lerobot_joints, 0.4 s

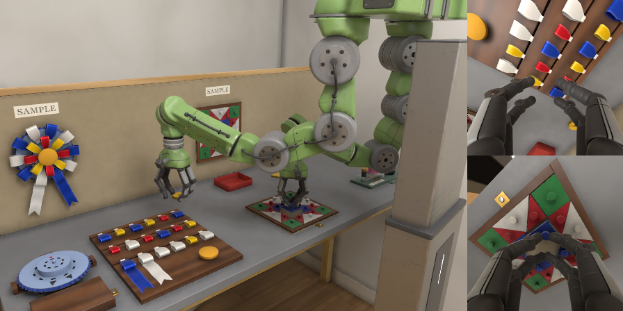R joints -52 -7 15 108 112 156 116, 284 60 913, 0 -1 -100, 67 74 0, 8, tips 18 -10 147, 18 13 147, -18 4 146, -18 -6 146. L joints 27 -5 57 61 119 149 -66, 469 398 986, 0 0 -100, 93 37 0, 33, tips 18 24 146, 18 -24 146, -18 -24 147, -18 24 146. Torso joints 807. Base. Camera -396 1017 1452, 67 -67 -31, -71 -71 0
{"right_j1.pos": -52.0, "right_j2.pos": -7.3, "right_j3.pos": 14.8, "right_j4.pos": 108.4, "right_j5.pos": 112.2, "right_j6.pos": 156.4, "right_j7.pos": 116.4, "right_grip.pos": 6, "right_thumb_x.pos": 18.3, "right_thumb_y.pos": -10.4, "right_thumb_z.pos": 146.7, "right_index_x.pos": 18.4, "right_index_y.pos": 13.2, "right_index_z.pos": 146.8, "right_middle_x.pos": -18.4, "right_middle_y.pos": 4.3, "right_middle_z.pos": 145.9, "right_ring_x.pos": -18.4, "right_ring_y.pos": -6.5, "right_ring_z.pos": 145.7, "left_j1.pos": 27.1, "left_j2.pos": -5.0, "left_j3.pos": 57.0, "left_j4.pos": 61.2, "left_j5.pos": 119.0, "left_j6.pos": 148.8, "left_j7.pos": -66.1, "left_grip.pos": 26, "left_thumb_x.pos": 18.5, "left_thumb_y.pos": 24.4, "left_thumb_z.pos": 146.4, "left_index_x.pos": 18.4, "left_index_y.pos": -24.3, "left_index_z.pos": 146.3, "left_middle_x.pos": -18.4, "left_middle_y.pos": -23.6, "left_middle_z.pos": 146.8, "left_ring_x.pos": -18.4, "left_ring_y.pos": 23.7, "left_ring_z.pos": 146.5, "t1.pos": 807.1, "forward.pos": 0.0, "left.pos": 0.0, "turn_left.pos": 0.0}

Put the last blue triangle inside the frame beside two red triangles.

{"right_j1.pos": -51.3, "right_j2.pos": -5.9, "right_j3.pos": 10.4, "right_j4.pos": 109.2, "right_j5.pos": 118.1, "right_j6.pos": 150.1, "right_j7.pos": 121.6, "right_grip.pos": 0, "right_thumb_x.pos": 18.3, "right_thumb_y.pos": 1.3, "right_thumb_z.pos": 141.7, "right_index_x.pos": 18.4, "right_index_y.pos": -5.3, "right_index_z.pos": 138.9, "right_middle_x.pos": -18.4, "right_middle_y.pos": -10.8, "right_middle_z.pos": 137.8, "right_ring_x.pos": -18.4, "right_ring_y.pos": 7.7, "right_ring_z.pos": 139.1, "left_j1.pos": 27.1, "left_j2.pos": -4.9, "left_j3.pos": 57.0, "left_j4.pos": 61.2, "left_j5.pos": 119.0, "left_j6.pos": 148.8, "left_j7.pos": -66.1, "left_grip.pos": 26, "left_thumb_x.pos": 18.5, "left_thumb_y.pos": 24.3, "left_thumb_z.pos": 146.9, "left_index_x.pos": 18.4, "left_index_y.pos": -24.2, "left_index_z.pos": 146.3, "left_middle_x.pos": -18.4, "left_middle_y.pos": -23.7, "left_middle_z.pos": 146.7, "left_ring_x.pos": -18.4, "left_ring_y.pos": 22.9, "left_ring_z.pos": 146.5, "t1.pos": 807.1, "forward.pos": 0.0, "left.pos": -0.1, "turn_left.pos": 0.0}
